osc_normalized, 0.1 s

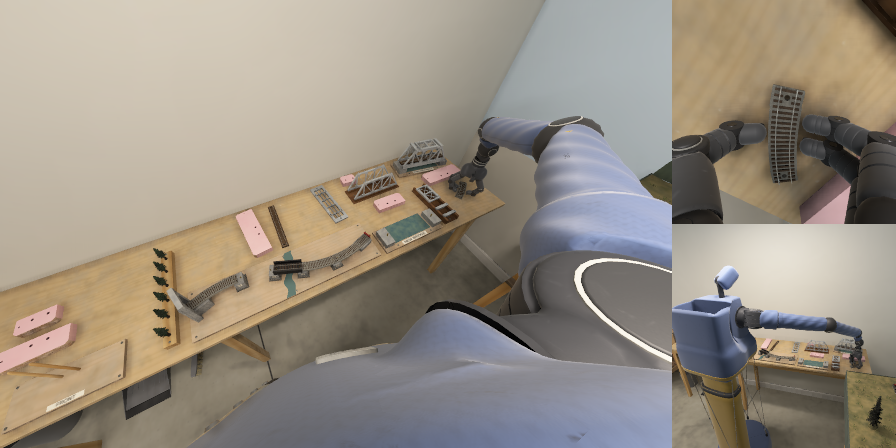R 690 -957 0, 1 0 -100, 79 62 1, 40, tips 0 -32 159, 15 30 160, -15 30 160. Base. Head -21 52. Camera 126 -39 835, 57 -21 -79, -36 -93 -1

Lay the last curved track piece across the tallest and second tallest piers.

[0.000, 0.000, 0.000, 0.000, 0.000, 0.000, 0.57, 0.000, 0.037, 0.000, 0.000, -0.032, 0.001, 0.000, -0.032, 0.001, 0.000, 0.000, 0.000, 0.000, 0.000]
